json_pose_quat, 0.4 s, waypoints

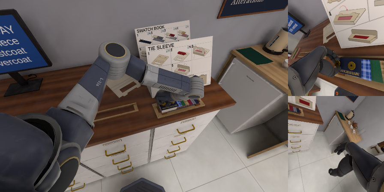R 251 -453 239, 0 0 -100, 99 -17 0, 63, tips 15 8 124, 24 85 125, 6 86 125, -10 40 66, -21 39 60. L 516 70 63, 0 0 -100, -31 -95 0, 18, tips 15 -30 124, 24 -64 126, 6 -63 125, -10 -43 56, -22 -42 51. Base. Head 21 50. Camera 106 26 604, 60 23 -77, 36 -93 0
{"right": {"position": [0.251, -0.453, 0.239], "rotation": [0.001, -0.765, -0.644, 0.002], "gripper": 0.063, "thumb": [0.015, 0.008, 0.124], "index": [0.024, 0.085, 0.125], "middle": [0.006, 0.086, 0.125], "ring": [-0.010, 0.040, 0.066], "little": [-0.021, 0.039, 0.060]}, "left": {"position": [0.516, 0.070, 0.063], "rotation": [0.002, -0.988, 0.156, -0.002], "gripper": 0.018, "thumb": [0.015, -0.030, 0.124], "index": [0.024, -0.064, 0.126], "middle": [0.006, -0.063, 0.125], "ring": [-0.010, -0.043, 0.056], "little": [-0.022, -0.042, 0.051]}, "base": [0.000, 0.000, 0.000], "head": [0.366, 0.874]}

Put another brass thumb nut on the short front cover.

{"right": {"position": [0.251, -0.452, 0.239], "rotation": [0.000, -0.765, -0.644, 0.003], "gripper": 0.062, "thumb": [0.015, 0.007, 0.124], "index": [0.024, 0.086, 0.125], "middle": [0.007, 0.086, 0.125]}, "left": {"position": [0.517, 0.070, 0.063], "rotation": [0.001, -0.821, 0.571, -0.002], "gripper": 0.004, "thumb": [0.016, -0.042, 0.121], "index": [0.022, -0.056, 0.123], "middle": [0.006, -0.059, 0.124], "ring": [-0.010, -0.043, 0.055], "little": [-0.021, -0.041, 0.051]}, "head": [0.367, 0.872]}
